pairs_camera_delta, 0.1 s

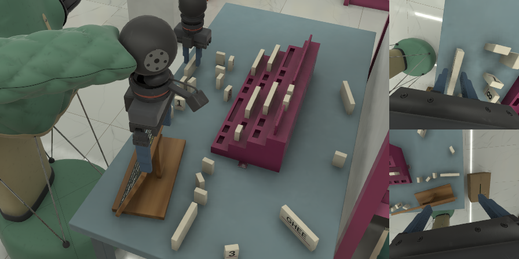R -71 22 788, -1 71 71, -24 68 -69, 110. L -8 -227 1414, -1 71 70, 92 28 -27, 30. Base. Camera 877, 0 -71 -70

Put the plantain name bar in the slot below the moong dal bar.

R: position x=+0 y=+0 z=+0 | L: position x=+0 y=+6 z=+7 rotation rx=-0.2 ry=+0.3 rz=-0.3 grip=-30
